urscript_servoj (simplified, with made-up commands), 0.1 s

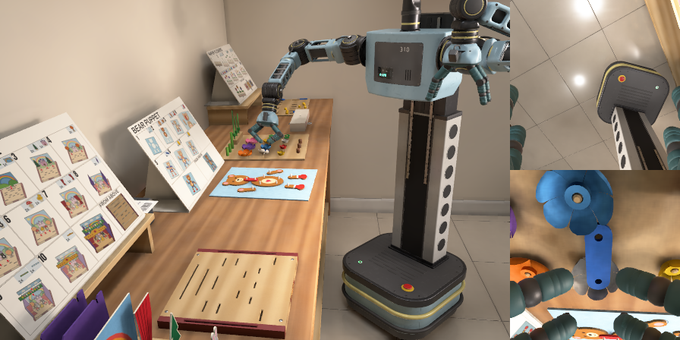R joints 64 88 -87 115 -102 42 82, 457 -350 823, 41 21 -89, -59 81 -8, 26, tips 19 -21 109, 19 21 109, -19 21 109, -19 -21 109. L joints 116 86 -86 121 -72 114 -37, 342 355 1086, 0 0 -100, 25 -97 0, 112, tips 19 66 131, 19 -66 131, -19 -66 131, -19 66 131. Torso joints 661. Base. Camera 1393 928 1343, -53 -77 -37, -81 59 -7
right: servoj([1.1103, 1.5348, -1.5234, 2.0020, -1.7833, 0.7244, 1.4339])
right: rq_move(196)
right: set_thumb([0.019, -0.021, 0.109])
right: set_index([0.019, 0.021, 0.109])
right: set_middle([-0.019, 0.021, 0.109])
right: set_ring([-0.019, -0.021, 0.109])
left: servoj([2.0318, 1.5012, -1.5001, 2.1159, -1.2504, 1.9960, -0.6374])
left: rq_move(0)
left: set_thumb([0.019, 0.066, 0.131])
left: set_index([0.019, -0.066, 0.131])
left: set_middle([-0.019, -0.066, 0.131])
left: set_ring([-0.019, 0.066, 0.131])
set_torso([0.661])
set_base([0.000, 0.000, 0.0000])

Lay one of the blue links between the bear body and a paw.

right: servoj([1.0857, 1.5572, -1.5399, 2.0105, -1.7874, 0.6155, 1.4130])
right: rq_move(197)
set_base([0.000, 0.000, -0.0001])
